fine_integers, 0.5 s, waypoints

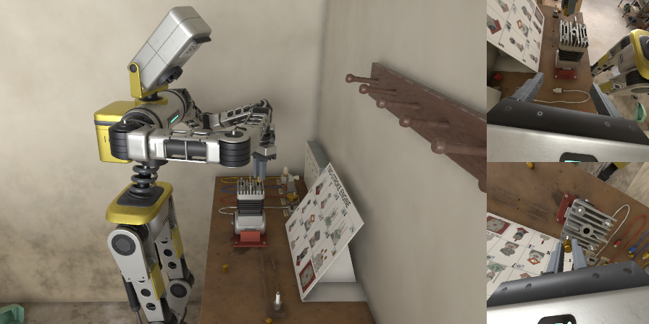R 386 50 252, 0 -1 -100, -72 69 -1, 16. L 353 281 250, -1 -77 -64, -100 1 0, 90. Base. Camera 522 -1214 830, -14 91 -38, 99 15 1
38574,4955,25249,12299,-28849,132,1625,35275,28140,25027,16954,-17003,7896,9013,0,0,0

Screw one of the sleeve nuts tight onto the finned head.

38626,4909,24409,12354,-28907,64,0,35269,28116,25039,16949,-17000,7899,9013,8,0,-1
